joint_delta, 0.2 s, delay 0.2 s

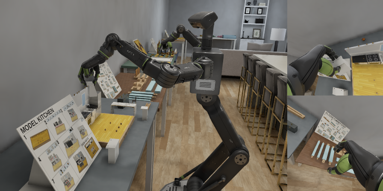R joints 114 106 -71 116 90 -95 18, 301 -498 318, 1 -1 -100, 98 -17 1, 67, tips 15 5 125, 24 88 126, 6 88 125, -10 40 66, -22 39 59. L joints 89 61 -61 80 57 -87 38, 575 468 287, 4 2 -100, -89 -45 -5, 27, tips 15 -26 124, 24 -68 125, 6 -68 125, -10 -43 56, -22 -42 51. Torso joints 452. Base. Camera 131 1687 598, 14 -95 -28, -99 -16 4

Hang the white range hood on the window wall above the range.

R500500500500500500500501t500500500r500500500l500500500 L505422506439522533415485t502479494i499510497m499510497r500501500l500500500 B500500500
